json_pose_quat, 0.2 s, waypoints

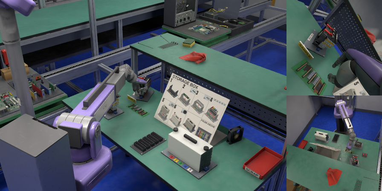R 771 150 114, -4 -21 -98, 99 -13 -1, 8, tips 15 29 122, 15 66 123, 7 36 87, -8 32 79, -18 32 70. Base. Camera -711 -797 1165, 73 45 -52, 53 -85 0
{"arm": {"position": [0.771, 0.150, 0.114], "rotation": [0.068, 0.748, 0.655, -0.084], "gripper": 0.008, "thumb": [0.015, 0.029, 0.122], "index": [0.015, 0.066, 0.123], "middle": [0.007, 0.036, 0.087], "ring": [-0.008, 0.032, 0.079], "little": [-0.018, 0.032, 0.070]}, "base": [0.000, 0.000, 0.000]}

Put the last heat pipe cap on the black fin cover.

{"arm": {"position": [0.805, 0.113, 0.094], "rotation": [0.094, 0.732, 0.666, -0.104], "index": [0.016, 0.066, 0.123], "ring": [-0.009, 0.031, 0.078], "little": [-0.018, 0.032, 0.071]}, "base": [0.000, 0.000, -0.001]}
